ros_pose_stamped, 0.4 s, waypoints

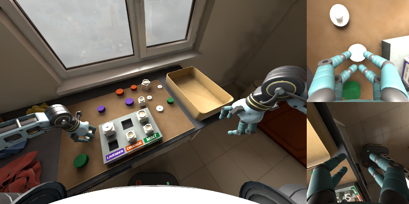R 324 -322 193, 0 0 -100, -100 -9 0, 53, tips 19 -35 131, 19 34 131, -19 34 131, -19 -34 131. L 331 351 32, 1 0 -100, 24 -97 0, 26, tips 19 20 131, 19 -22 131, -19 -8 131, -19 9 131. Base. Head 0 51. Camera 127 -1 582, 63 0 -78, 0 -100 0
right_pose: {position: {x: 0.3236, y: -0.3223, z: 0.1933}, orientation: {x: -0.739, y: 0.674, z: 0.000, w: 0.001}}
right_gripper: {position: 0.0526}
right_thumb: {thumb_x: 0.0186, thumb_y: -0.0345, thumb_z: 0.1312}
right_index: {index_x: 0.0186, index_y: 0.0342, index_z: 0.1307}
right_middle: {middle_x: -0.0186, middle_y: 0.0343, middle_z: 0.1308}
right_ring: {ring_x: -0.0186, ring_y: -0.0343, ring_z: 0.1309}
left_pose: {position: {x: 0.3307, y: 0.3507, z: 0.0325}, orientation: {x: 0.993, y: 0.122, z: 0.004, w: 0.000}}
left_gripper: {position: 0.0260}
left_thumb: {thumb_x: 0.0186, thumb_y: 0.0198, thumb_z: 0.1312}
left_index: {index_x: 0.0186, index_y: -0.0224, index_z: 0.1311}
left_middle: {middle_x: -0.0186, middle_y: -0.0085, middle_z: 0.1315}
left_ring: {ring_x: -0.0186, ring_y: 0.0087, ring_z: 0.1314}
base: {forward: 0.0000, left: 0.0000, turn_left: 0.000}
head: {pan: -0.003, tilt: 0.888}

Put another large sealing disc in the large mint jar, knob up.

right_pose: {position: {x: 0.3240, y: -0.3223, z: 0.1933}, orientation: {x: -0.738, y: 0.674, z: 0.003, w: 0.001}}
right_gripper: {position: 0.0532}
right_index: {index_x: 0.0186, index_y: 0.0345, index_z: 0.1307}
right_middle: {middle_x: -0.0186, middle_y: 0.0352, middle_z: 0.1309}
right_ring: {ring_x: -0.0186, ring_y: -0.0351, ring_z: 0.1309}
left_pose: {position: {x: 0.3305, y: 0.3504, z: 0.0438}, orientation: {x: 0.992, y: 0.125, z: 0.001, w: 0.002}}
left_gripper: {position: 0.0109}
left_thumb: {thumb_x: 0.0186, thumb_y: 0.0127, thumb_z: 0.1292}
left_index: {index_x: 0.0186, index_y: -0.0115, index_z: 0.1281}
left_middle: {middle_x: -0.0186, middle_y: 0.0018, middle_z: 0.1265}
left_ring: {ring_x: -0.0186, ring_y: -0.0016, ring_z: 0.1265}
base: {forward: 0.0000, left: -0.0002, turn_left: 0.000}
